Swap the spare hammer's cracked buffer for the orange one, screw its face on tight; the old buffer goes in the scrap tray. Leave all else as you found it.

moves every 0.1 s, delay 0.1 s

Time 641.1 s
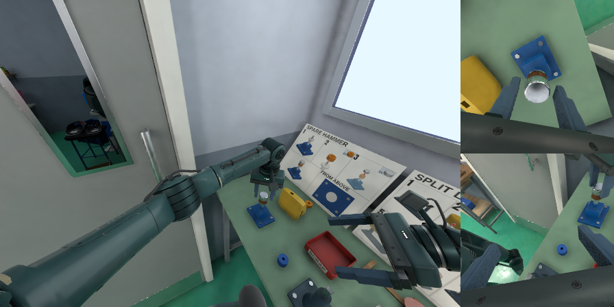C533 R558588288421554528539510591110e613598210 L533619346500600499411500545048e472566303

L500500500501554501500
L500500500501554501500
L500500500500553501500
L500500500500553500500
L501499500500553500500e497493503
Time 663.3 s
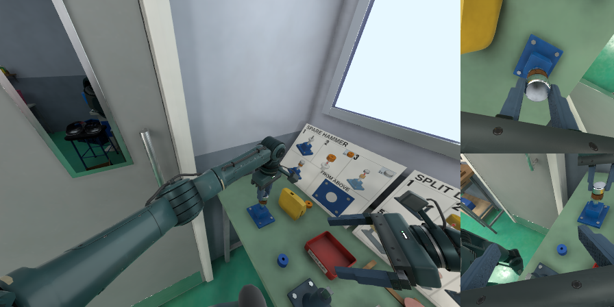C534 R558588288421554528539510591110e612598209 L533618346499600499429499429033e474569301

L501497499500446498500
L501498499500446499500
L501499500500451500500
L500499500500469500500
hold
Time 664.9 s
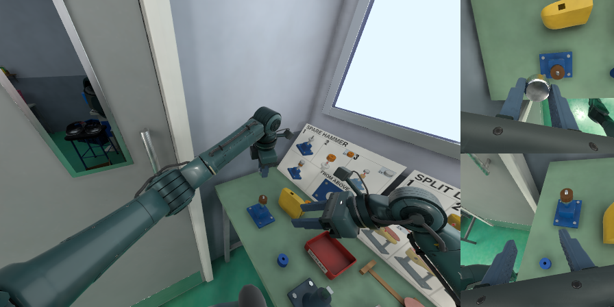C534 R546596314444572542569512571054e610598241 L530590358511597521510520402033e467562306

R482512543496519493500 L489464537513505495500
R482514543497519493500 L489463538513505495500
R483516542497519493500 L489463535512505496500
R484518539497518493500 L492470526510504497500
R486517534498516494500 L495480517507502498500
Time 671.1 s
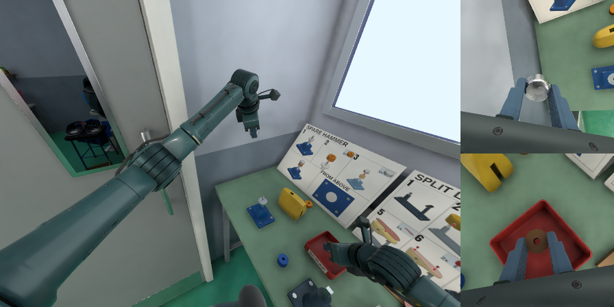C534 R586640308503583555600500494029e618592211 L524566380524587544503544410033e462551309

R500511499
R500505499
R500502500500500500515
R500500500
hold
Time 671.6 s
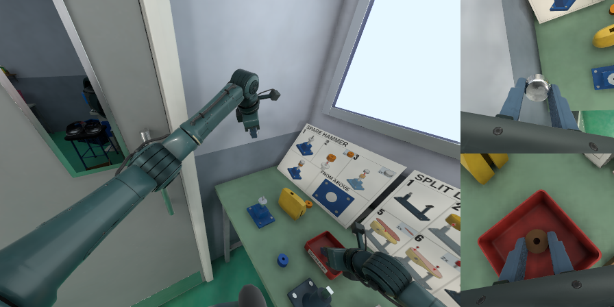C533 R586644308503583556600500494038e617594210 L524566380524587544503544410033e462551309

hold
R500499500
R500495500
R500489501
R501484504500498500505
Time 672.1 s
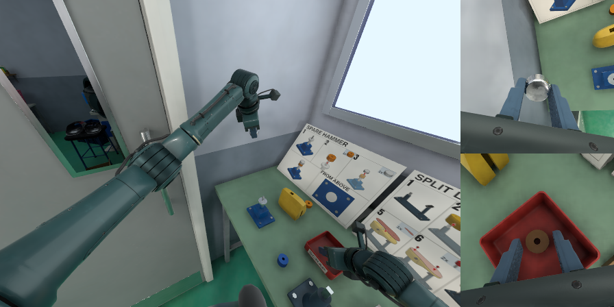C534 R586642308503583556600500494044e617593211 L524566380524587544503544410033e462551309

R501481509499495500500
R503486519498491500497
R504493529497487501500
R505499535498485502500
R506501537499484502500
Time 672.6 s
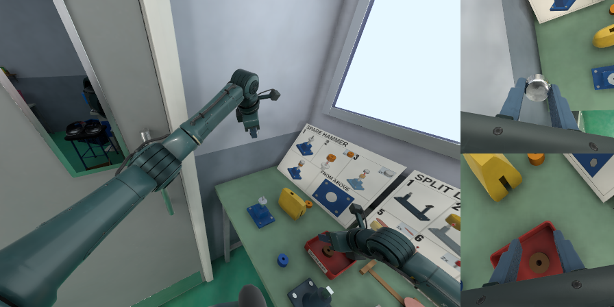C534 R587636320492585552599502513046e621589222 L524566380524587544503545411033e462551309

R505502538500483502500
R505501540501484501500
R505501543502484501500
R505500545504484501500
R503497546506484500500
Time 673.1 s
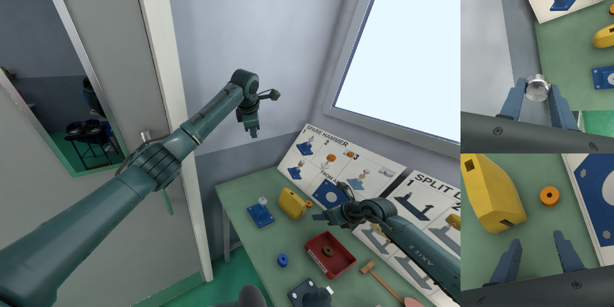C534 R590637343473583549590504543046e617590242 L524566380524587544503545411033e462551309

R501495543507485500500
R499494533505489500500
R498495521504493500500
R498497510
hold
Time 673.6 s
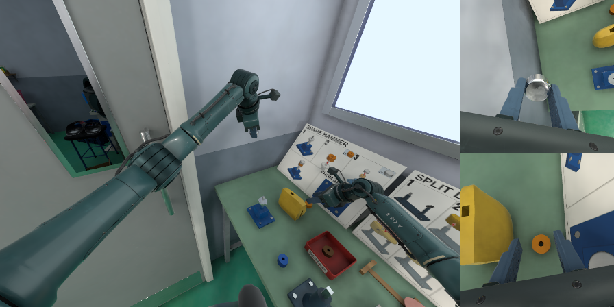C534 R589635359464579550581500559046e611589256 L524566380524587544503544410033e462551309

hold
hold
R500507500
R500514500
R499519500
R500521501
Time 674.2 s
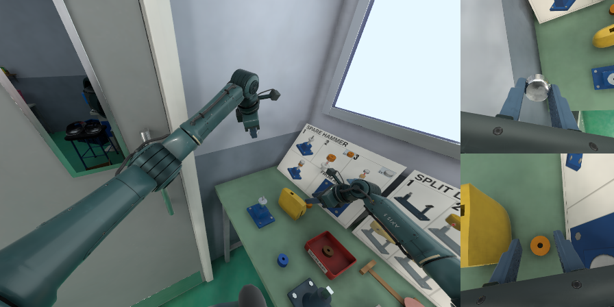C533 R589638359464579550581500558046e610590256 L524566380524587544503544410033e462551309

R500517500
R500511500
R500505500500500499500
hold
hold
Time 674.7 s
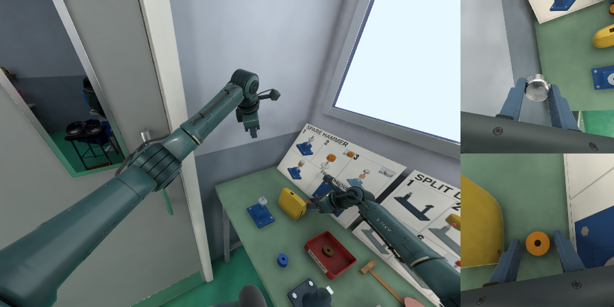C534 R589645359464579550581500559046e607592257 L524566380524587544503544410033e462551309

R501499500500500500476
hold
R500500500
hold
hold
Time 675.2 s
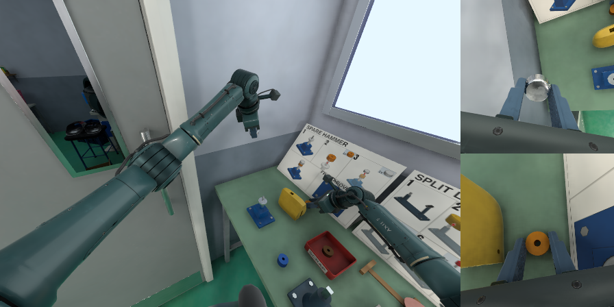C534 R589645359464579550581499559029e607592257 L524566380524587544503544410033e462551309

hold
R500499500500500500492
R500495500
R500488500e501500498
R498476499500502500500
R494467499500504500500
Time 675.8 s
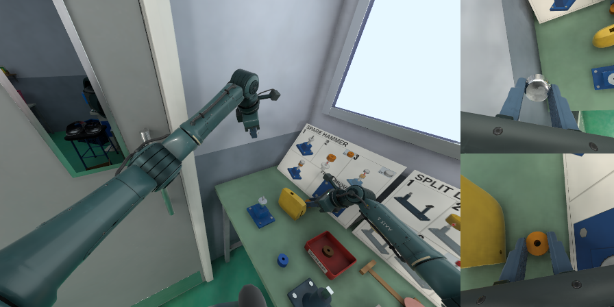C534 R589642359465579550581499559029e608592257 L524566380524587544503544410033e462551309

R488461498500505500500
R481460496500505500500
R474463494500506500500
R467468492499506501500
R461474491499506501500
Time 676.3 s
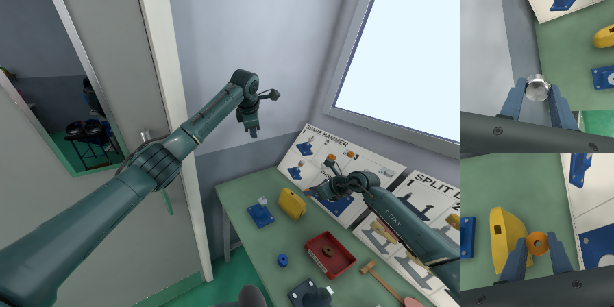C534 R579621357471579554587499549029e612589255 L524566380524587544503544410033e462551309

R458479491500506500500
R456484491500507500500
R454487490500507501500e480511511
R454491490500506501500
R455496490500506500500
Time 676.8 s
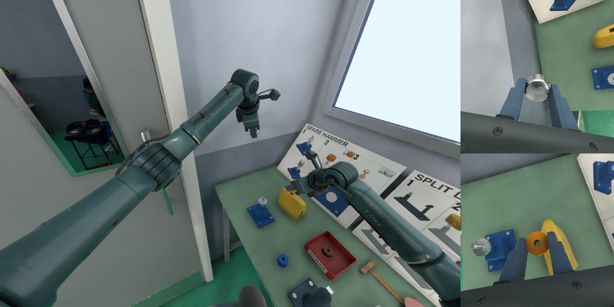C534 R556611352477579557593500538029e604593260 L524566380524587544503544410033e462551309

R455500491500506500500
R457504491500506500500
R466505492500505500500
R478505494500503500500
R489503497
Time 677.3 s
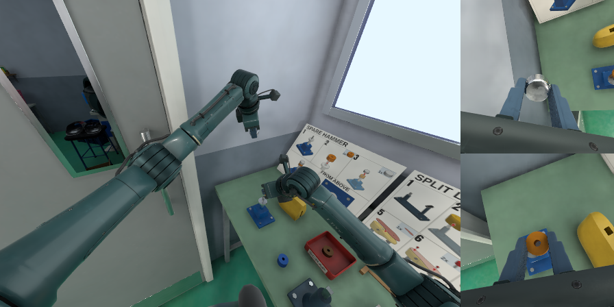C534 R535612347483579559596499528029e592598265 L524566380524587544503544410033e462551309

R497501499500500501500
hold
hold
R500501500
hold
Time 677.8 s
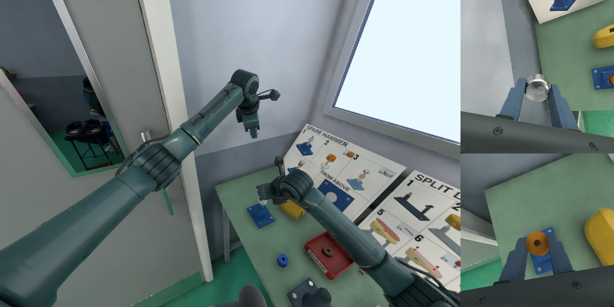C534 R533612346483579559596500528029e591598265 L524566380524587544503544410033e462551309

R501502500
R501503500
R501506500
R500507500
R500506500
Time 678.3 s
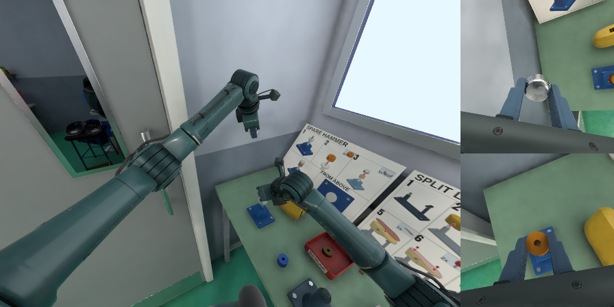C534 R533614346483579559596500528029e592599264 L524566380524587544503544410033e462551309

R500504500
R500502500
R500501500
hold
hold
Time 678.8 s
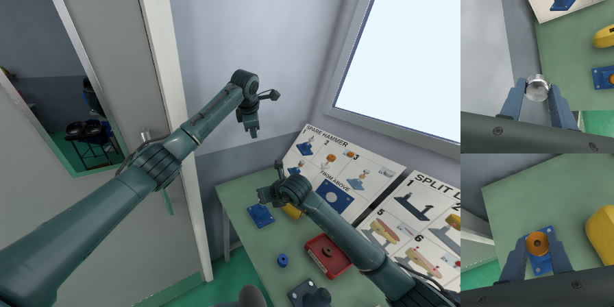C534 R533616347483579559596500528029e592599263 L524566380524587544503544410033e462551309

R500505500
R500510500
R500511500
R500508500500500500517
R500504500
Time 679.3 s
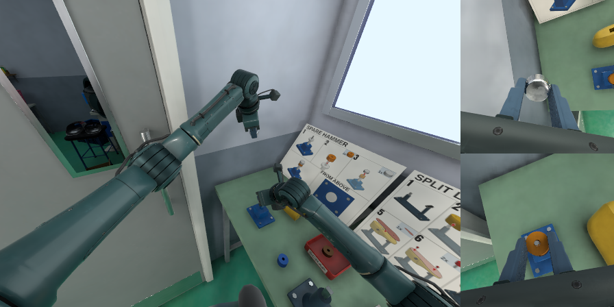C534 R533620346483579559596500528029e592600262 L524566380524587544503544410033e462551309

hold
hold
hold
hold
hold
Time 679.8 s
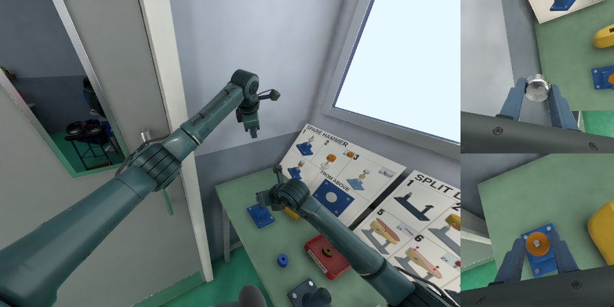C534 R533620347483579559596500528041e591600262 L524566380524587544503544410033e462551309

hold
R500499499 L500500499
R501496496 L501505496498499500500
R504493492500501499500 L502511491496498501500
R513489484499502499500 L505521482493497502500
R524485477498503500500 L507530474491496504500
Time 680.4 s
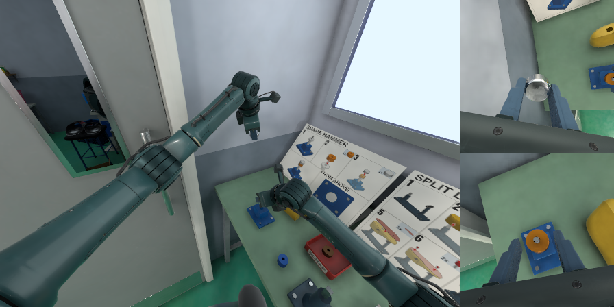C534 R534619345484579559596500527046e592600261 L524569378523588542504542409033e463552309

R534485473498505500500 L509535470489496504500e507516496
R541487470497507499500 L509535468488495504500e507514496
R544488469496507499500 L509536467487495505500
R543488470496507499500 L509537467488495505500
R534491476496506499500 L509538469488495505500
